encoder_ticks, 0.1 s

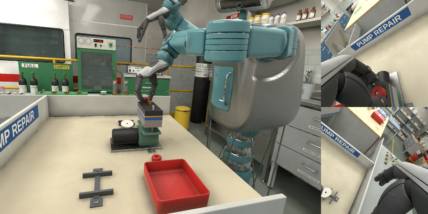R joints 129 21 -83 106 -96 96 -96, 465 -33 369, 0 0 -100, 100 0 0, 96, tips 15 -12 123, 21 106 124, 4 106 125. L joints 93 38 -85 120 51 -107 109, 497 173 152, 0 -1 -100, -84 -54 0, 18, tips 16 -29 124, 24 -61 125, 6 -63 125. Torso joints 264. Base. Camera 535 834 284, -13 -96 -24, -99 12 6
3511,2283,1108,3250,958,3145,958,96,15,-12,123,21,106,124,4,106,125,3103,2475,1076,3413,2629,832,3287,18,16,-29,124,24,-61,125,6,-63,125,264,0,0,2048

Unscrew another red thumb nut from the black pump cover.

3512,2282,1109,3250,959,3146,959,96,15,-12,123,21,106,124,4,106,125,3167,2399,1006,3331,2739,751,3525,2,20,-60,112,21,-46,120,5,-47,118,263,0,0,2048
